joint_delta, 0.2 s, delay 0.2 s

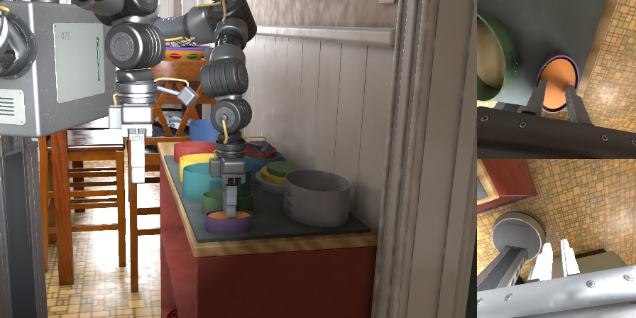R joints 126 48 -121 131 -73 16 -34, 410 -321 206, 0 0 -100, 40 -92 0, 15. L joints 102 -8 -123 88 -56 13 31, 490 -21 57, 0 0 -100, 41 -91 0, 32. Torso joints 675. Base. Camera 782 -1152 451, -23 95 -23, 97 24 2

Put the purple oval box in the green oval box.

L496498498497501498499514 B500500500
